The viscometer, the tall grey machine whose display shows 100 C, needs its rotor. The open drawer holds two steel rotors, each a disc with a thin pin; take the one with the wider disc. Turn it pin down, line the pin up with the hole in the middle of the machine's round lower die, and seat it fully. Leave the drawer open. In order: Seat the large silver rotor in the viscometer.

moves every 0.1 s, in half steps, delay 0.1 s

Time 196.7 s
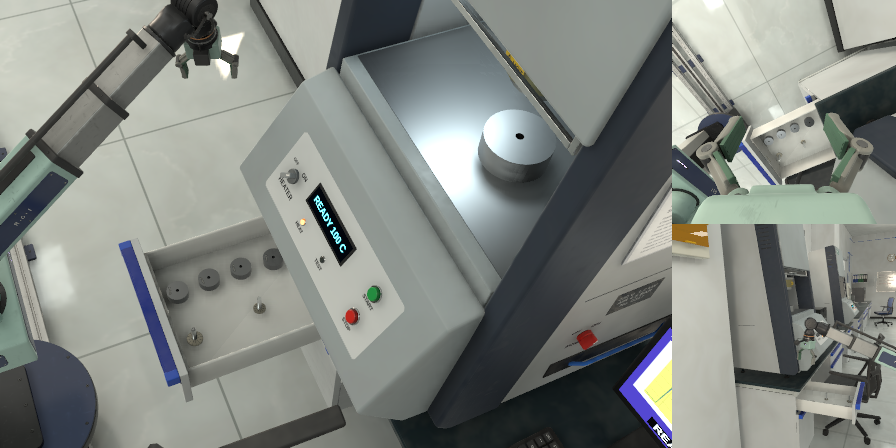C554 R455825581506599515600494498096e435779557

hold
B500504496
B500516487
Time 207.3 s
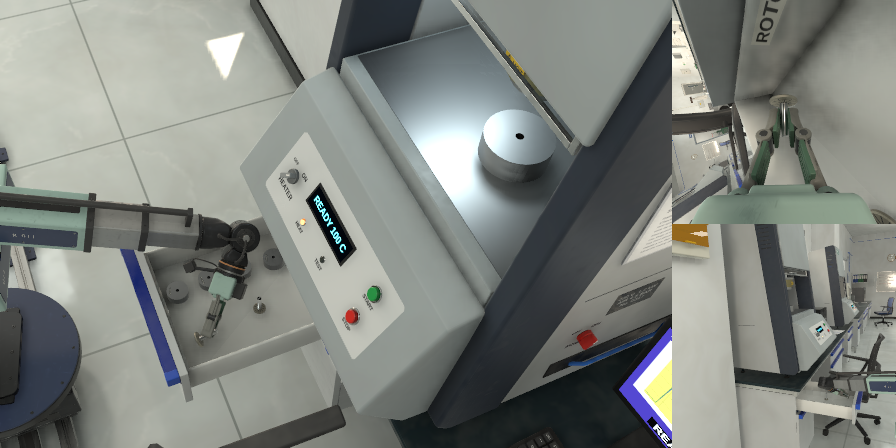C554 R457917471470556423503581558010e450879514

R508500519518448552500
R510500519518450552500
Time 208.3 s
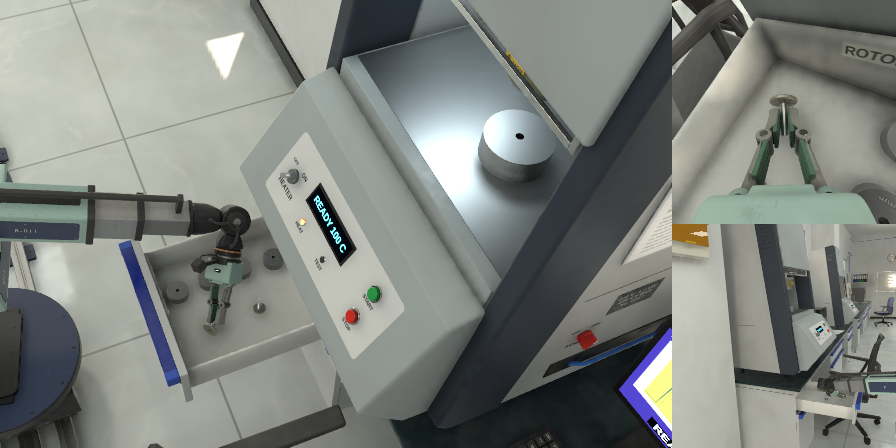C554 R460917480486562423412528538010e444876520

R507506515512454541500
R506512511510464531500
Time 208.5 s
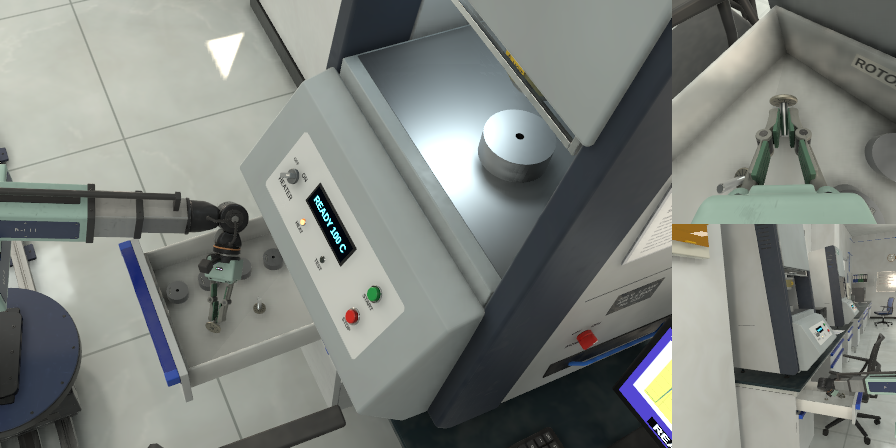C554 R461917481489564424404513525010e443875521

R503518507508476521500
R501522504504488511500
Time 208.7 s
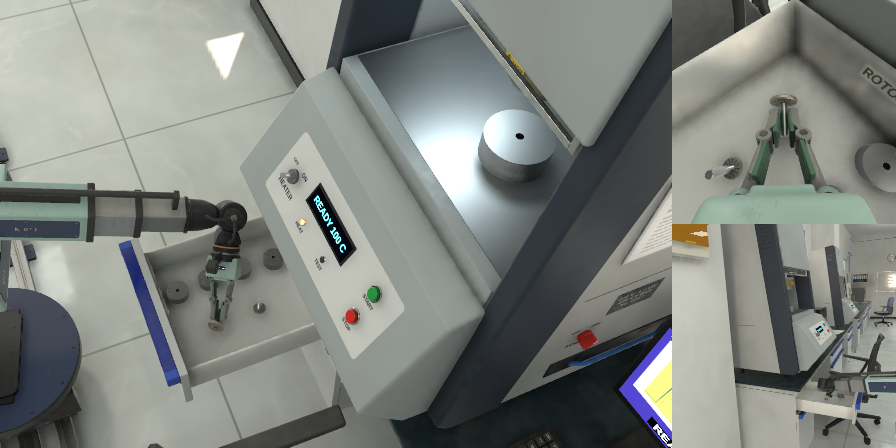C554 R461918482491565425401504514010e442876521

R500518502
R500512500500498502500
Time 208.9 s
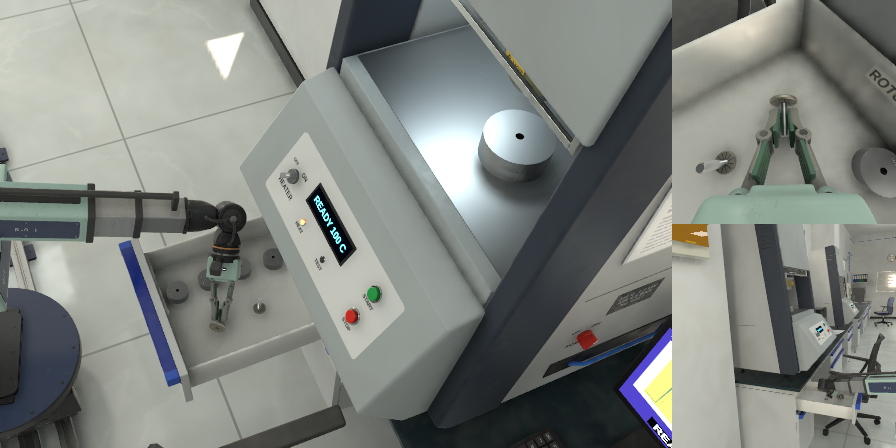C554 R461920483492566425401500511010e442878521

hold
hold
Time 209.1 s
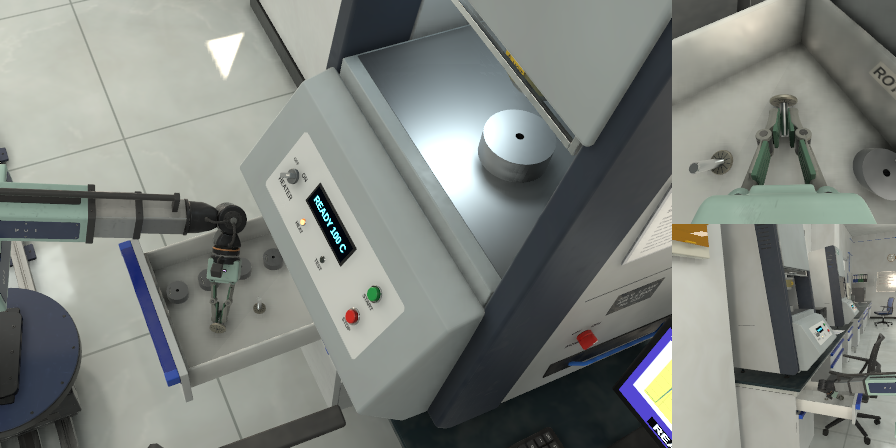C554 R461921483492566425401500511010e442878521

hold
R500500500500500500540
R500500500500500500540
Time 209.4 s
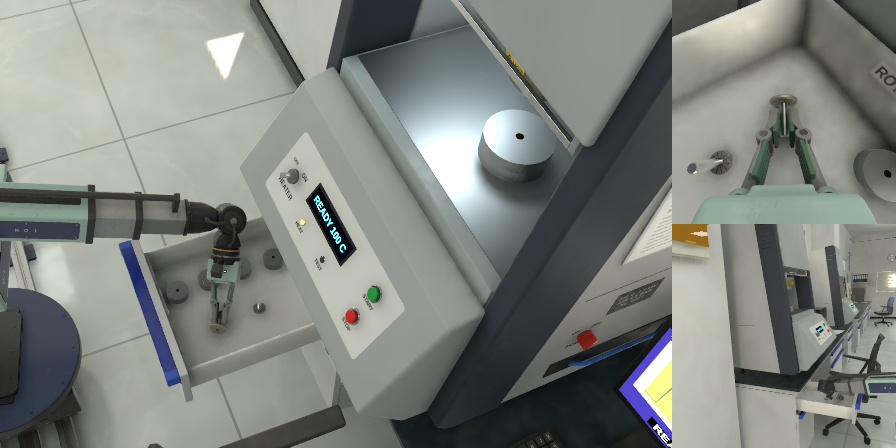C554 R461922483492566425401500511010e442878521

R500500500500500500540
R500500500500500500540
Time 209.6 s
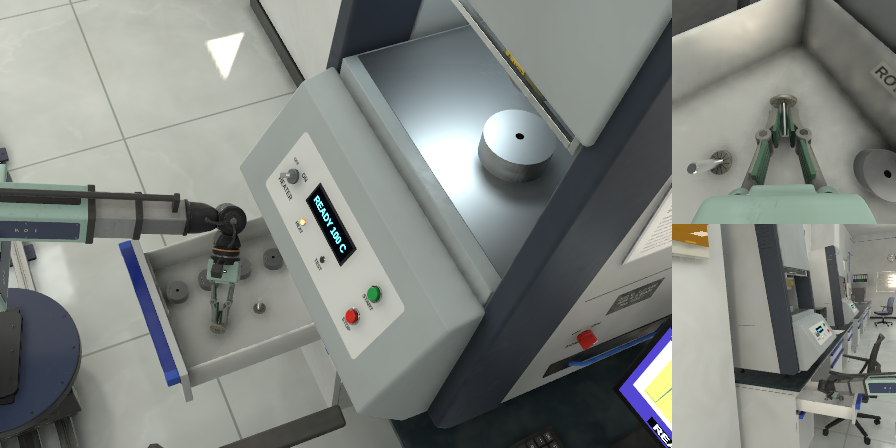C554 R461922483492566425401500511025e442878521

hold
hold
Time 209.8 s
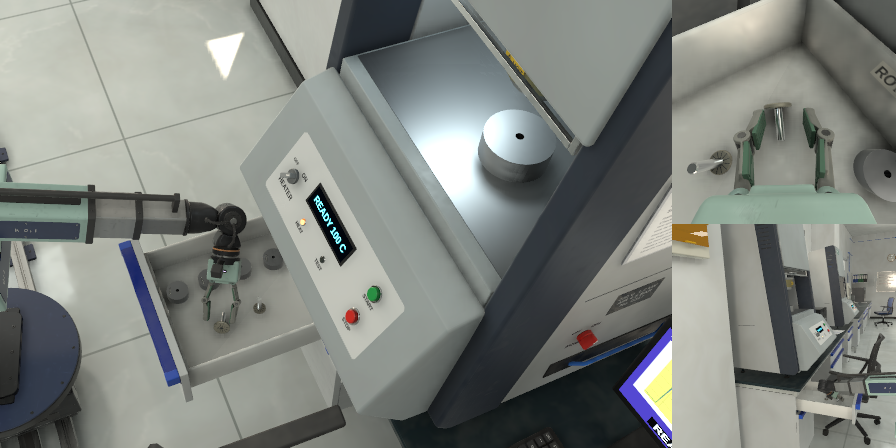C554 R461922483492566425401500511056e442878521

hold
R500500498506500501500
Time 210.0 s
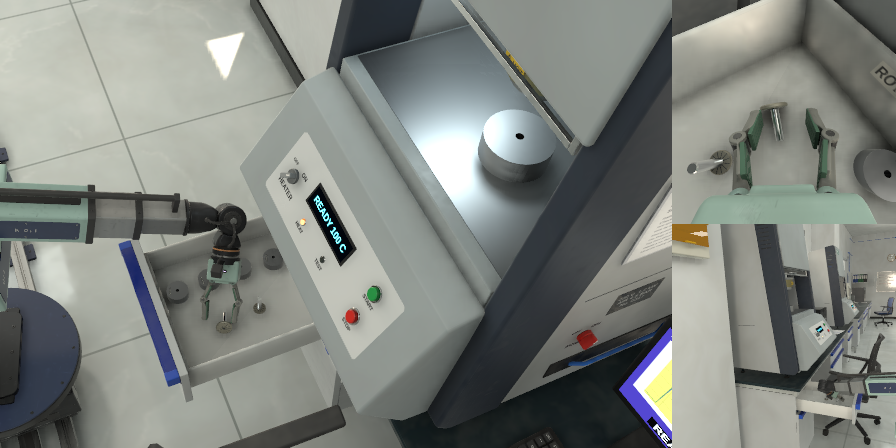C554 R461922483492566425401500511056e442878521

R499498494516500501500
R498498488533502500500
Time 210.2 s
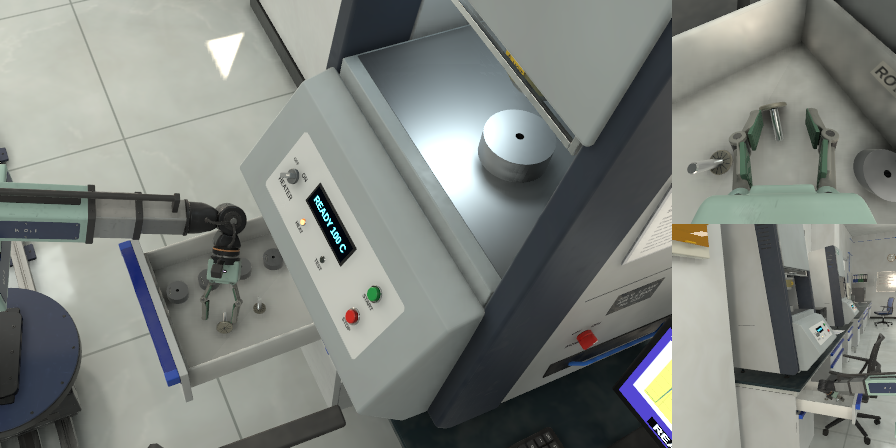C554 R461922482492567426401499511056e442877520

R497498482547502499500
R496500476557502497500
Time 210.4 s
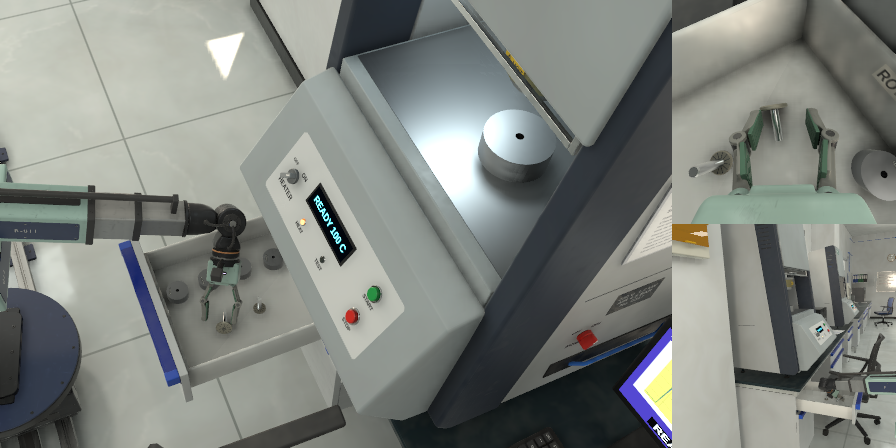C554 R461921481491575434401498511056e442873514

R497500474562500494500
R497502476561500490500
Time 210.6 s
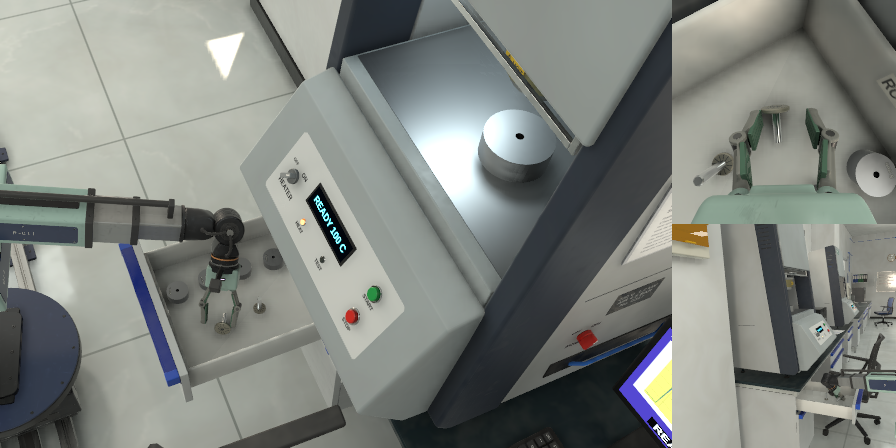C554 R461921479491585448401496511056e441868505

R500504478557500487500
R499504484544500487500
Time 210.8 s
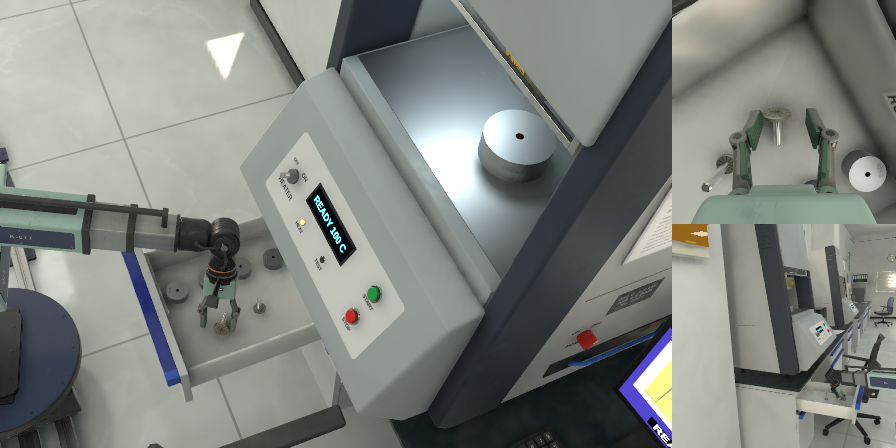C554 R461922477494594465401497510056e439864495

R500502488531500490500
R499502494517500495500
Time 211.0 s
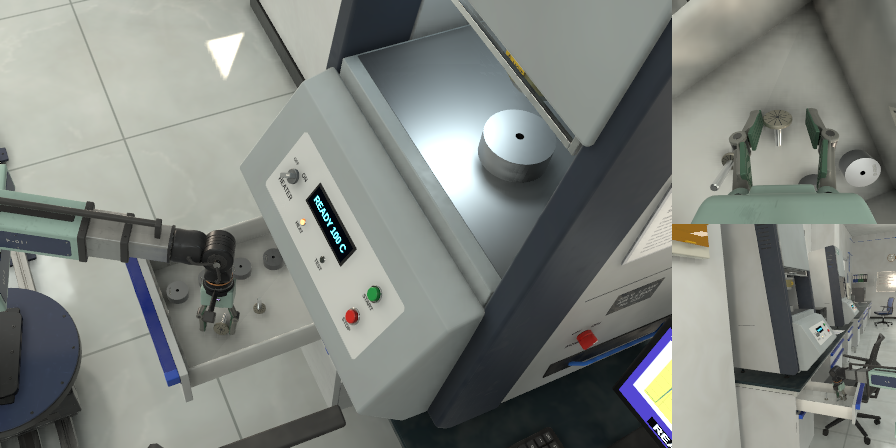C554 R461922475497598478401499510056e437863489

hold
hold
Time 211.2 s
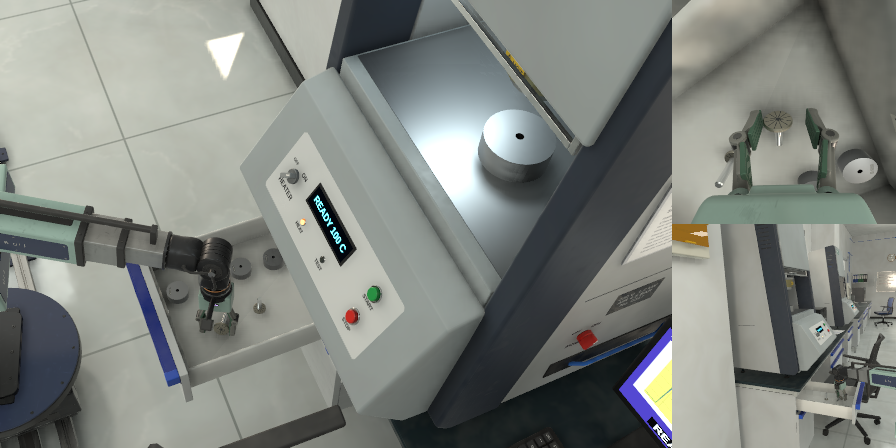C554 R461922475499599483401500510056e437863487

R500500500
hold
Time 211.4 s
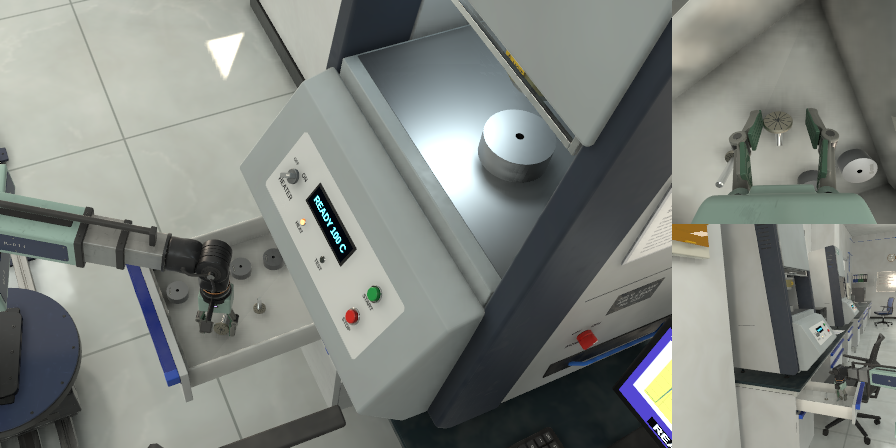C554 R461922475499599483401500510056e437863487

hold
R504500497500502500500
R507500495500504500500
R509500494
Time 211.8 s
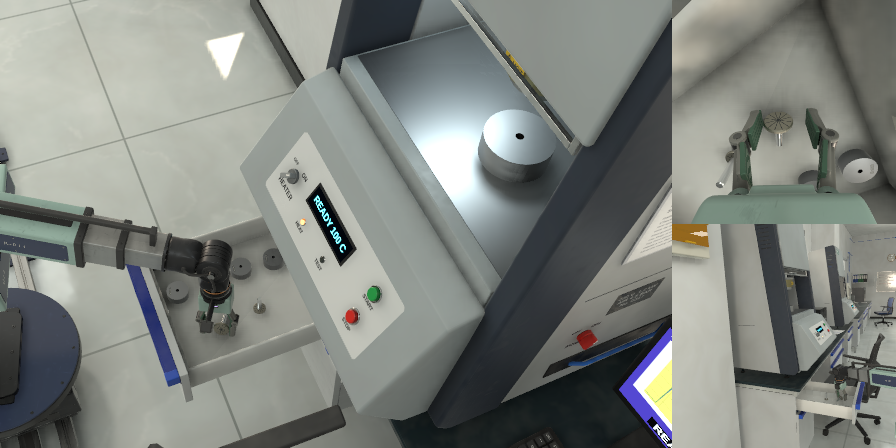C554 R461922475498599483401500511056e437863487

R509500494500504500500
hold
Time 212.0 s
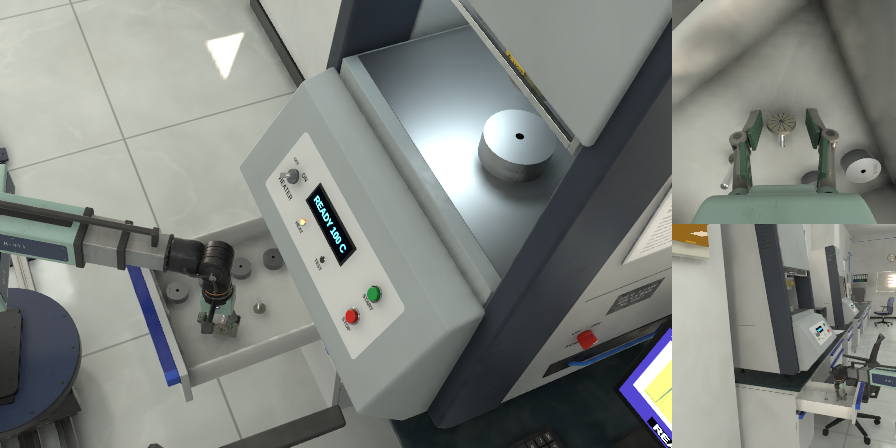C554 R462922474498599483401500512056e438863486

R504500497
hold
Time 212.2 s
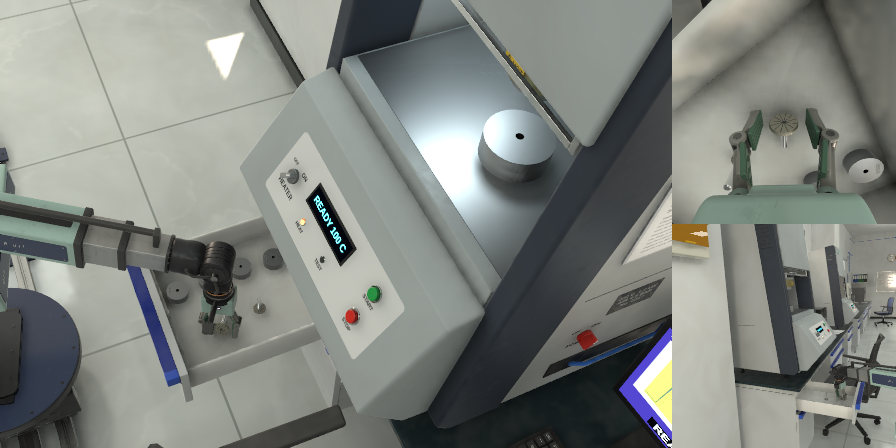C554 R462922474498599483401500513056e439863486

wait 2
R500500500500500500460
R500500500500500500460
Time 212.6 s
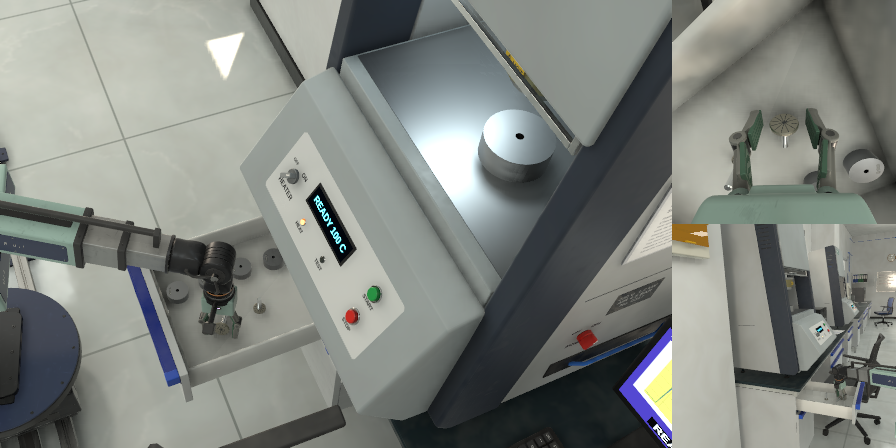C554 R462922474498599483401500513056e439863486

R500500500500500500460
R500500500500500500460
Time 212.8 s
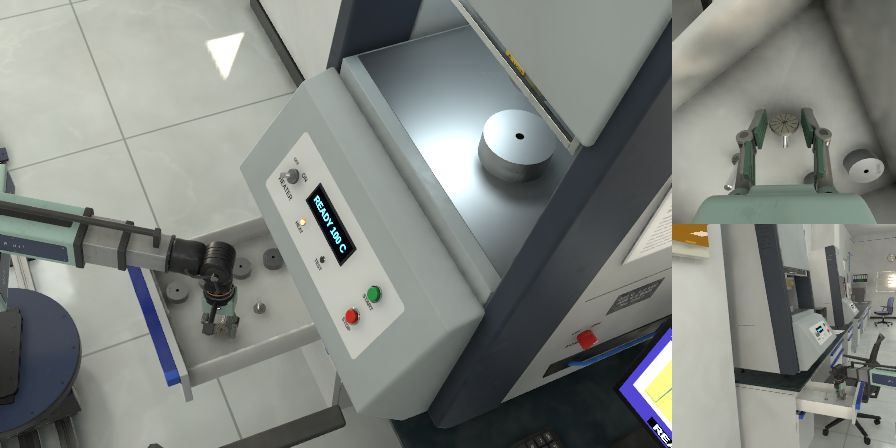C554 R462922474498599483401500513036e439863486

R500502500500500500490
R500502500500500500490
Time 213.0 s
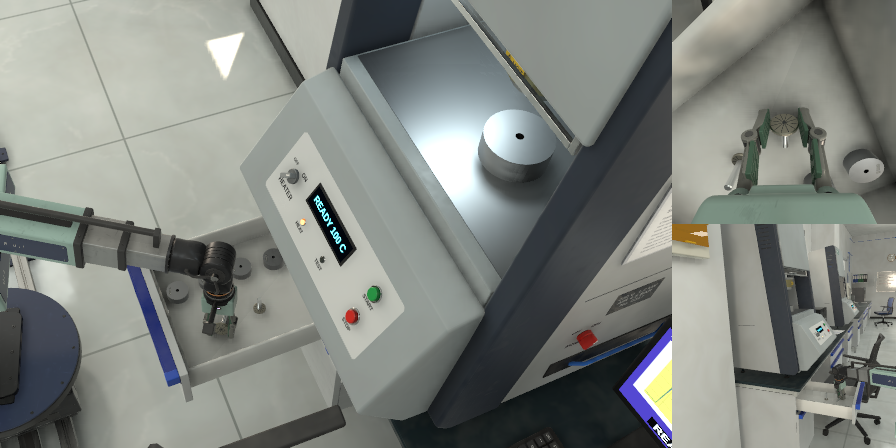C554 R462922474498599483401500513036e439863486

R500500500500500500490
R500492500
R500482498500500498500
R501460496499498492500
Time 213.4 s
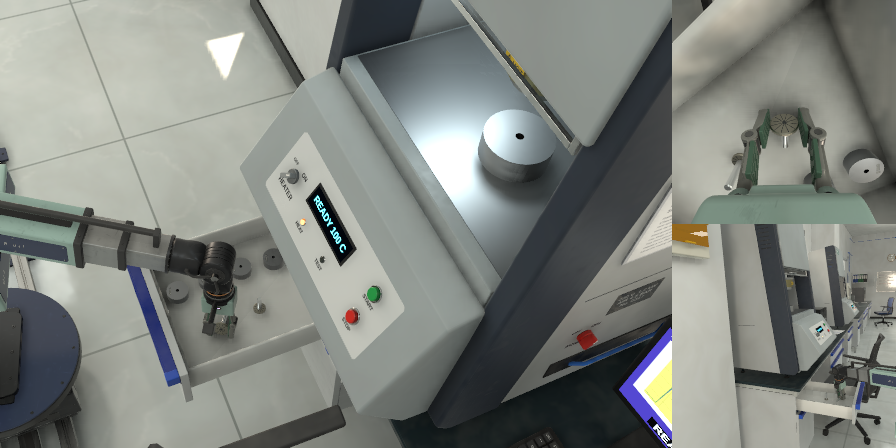C554 R462922474498599483401500513036e439862486

R503438493499496484500
R504410487497492472500
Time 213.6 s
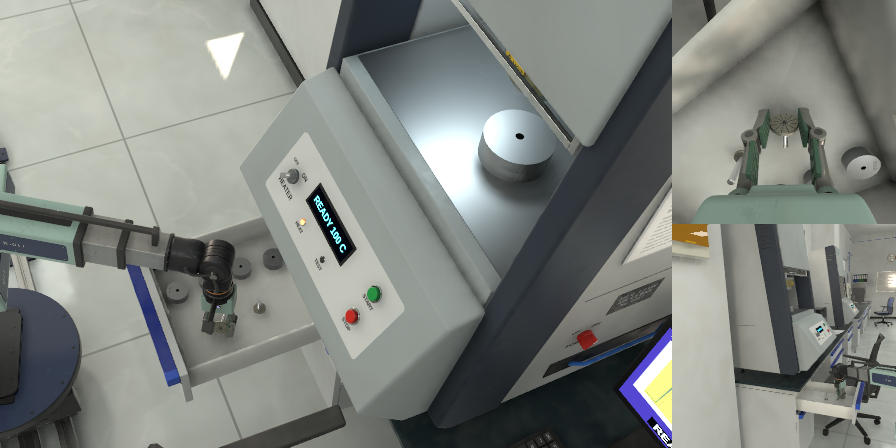C554 R463918473501599483401503512036e437858486

R503388483494488460500
R506368478491484451500
